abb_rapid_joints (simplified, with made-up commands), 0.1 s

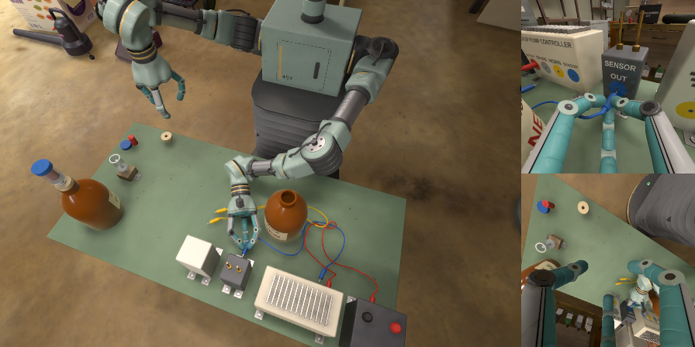R joints 131 55 -101 106 -111 134 93, 408 -309 310, 0 0 -100, 0 100 0, 66, tips 0 -41 147, 35 20 146, -35 21 147. L joints 84 -8 -121 77 70 -127 -70, 646 2 52, 86 43 -26, 50 -72 47, 8, tips 0 12 145, 12 -5 145, -10 -5 146. Torso joints 246. Base. Camera 828 139 850, -47 -20 -86, -34 94 -3
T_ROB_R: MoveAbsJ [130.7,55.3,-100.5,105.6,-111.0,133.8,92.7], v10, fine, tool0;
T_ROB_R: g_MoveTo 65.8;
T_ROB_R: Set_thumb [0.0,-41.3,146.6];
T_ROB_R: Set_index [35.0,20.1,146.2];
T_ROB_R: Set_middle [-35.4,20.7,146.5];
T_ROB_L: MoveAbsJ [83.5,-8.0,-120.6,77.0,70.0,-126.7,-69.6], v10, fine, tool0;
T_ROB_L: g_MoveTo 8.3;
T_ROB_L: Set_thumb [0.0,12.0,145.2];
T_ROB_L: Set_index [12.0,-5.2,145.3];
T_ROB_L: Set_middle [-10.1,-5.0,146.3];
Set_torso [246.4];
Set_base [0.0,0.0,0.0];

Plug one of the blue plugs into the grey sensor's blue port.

T_ROB_R: g_MoveTo 65.7;
T_ROB_R: Set_index [34.7,20.3,146.1];
T_ROB_R: Set_middle [-35.6,20.7,146.8];
T_ROB_L: MoveAbsJ [82.9,-9.4,-119.8,73.3,71.7,-127.5,-69.9], v150, fine, tool0;
T_ROB_L: g_MoveTo 0.0;
T_ROB_L: Set_thumb [0.0,-1.9,138.2];
T_ROB_L: Set_index [-6.7,3.0,134.3];
T_ROB_L: Set_middle [10.5,5.9,132.8];
Set_base [0.2,0.0,0.0];
